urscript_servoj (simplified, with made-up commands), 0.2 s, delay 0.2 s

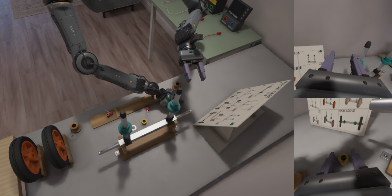R joints 44 6 -100 61 14 -15 -118, 539 154 23, 61 64 -47, 72 -69 0, 50. L joints 24 43 -48 122 13 -41 -138, 584 115 352, 93 -33 -17, -33 -94 0, 50. Torso joints 575. Base. Camera 866 -291 885, -45 29 -84, 48 88 4
right: servoj([0.7737, 0.1103, -1.7454, 1.0655, 0.2441, -0.2694, -2.0560])
right: rq_move(120)
left: servoj([0.4205, 0.7479, -0.8336, 2.1243, 0.2295, -0.7093, -2.4108])
left: rq_move(121)
set_torso([0.575])
set_base([0.000, 0.000, 0.0000])

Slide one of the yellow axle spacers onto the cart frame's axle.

right: servoj([0.7755, 0.1128, -1.7457, 1.0693, 0.2421, -0.2722, -2.0566])
right: rq_move(235)
